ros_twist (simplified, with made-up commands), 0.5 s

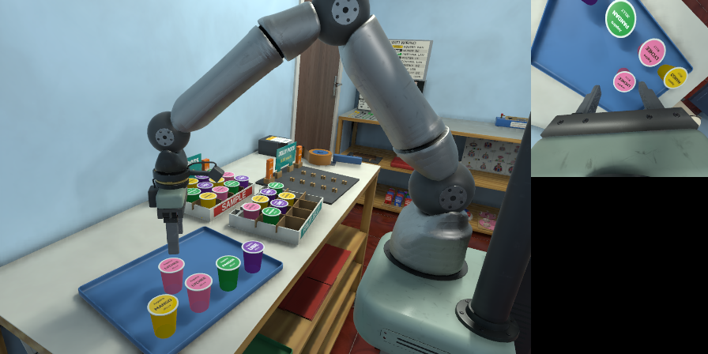R 500 258 885, 0 0 -100, -60 80 0, 69. Base. Camera 49 720 1262, 44 -83 -35, -87 -48 4

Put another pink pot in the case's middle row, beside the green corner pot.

twist: {linear: {x: 0.001, y: 0.026, z: -0.030}, angular: {x: -0.01, y: 0.00, z: -0.02}}
gripper: {position: 0.069}
cmd_vel: {linear: {x: 0.000, y: 0.000}, angular: {z: 0.000}}
